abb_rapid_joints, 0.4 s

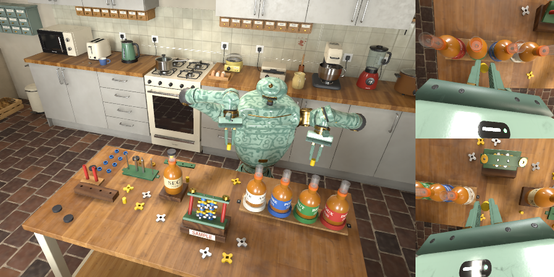R joints -12 127 61 110 148 -107 -96, 473 -275 370, 38 -2 -92, 0 -100 2, 19. L joints 125 34 -78 96 -120 114 0, 549 117 327, 34 -17 -93, -46 -89 0, 19. Torso joints 225. Base. Camera 1572 -444 1106, -84 5 -54, 5 100 2
T_ROB_R: MoveAbsJ [-11.9,127.0,60.6,110.4,148.0,-107.3,-95.6], vmax, fine, tool0;
T_ROB_R: g_MoveTo 19.3;
T_ROB_L: MoveAbsJ [124.9,33.7,-78.4,96.4,-120.3,114.2,0.1], vmax, fine, tool0;
T_ROB_L: g_MoveTo 19.3;
Set_torso [224.5];
Set_base [0.0,0.0,0.0];

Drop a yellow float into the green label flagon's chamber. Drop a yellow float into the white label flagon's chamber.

T_ROB_R: g_MoveTo 14.6;
T_ROB_L: g_MoveTo 14.1;
Set_base [24.6,38.7,-1.0];
